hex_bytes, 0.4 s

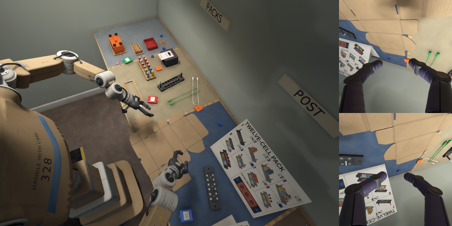R 96 844 228, 40 71 58, -48 -37 79, 32, tips 0 -25 146, 0 24 147. L -87 841 498, 70 71 -6, -31 37 87, 50, tips 0 33 146, 0 -33 147. Base. Camera 1869, 3 86 50, 100 -3 0

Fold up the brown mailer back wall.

8827B08A1800800800BE980080080080080080088385289B8008008009AD800800800800800800800800800
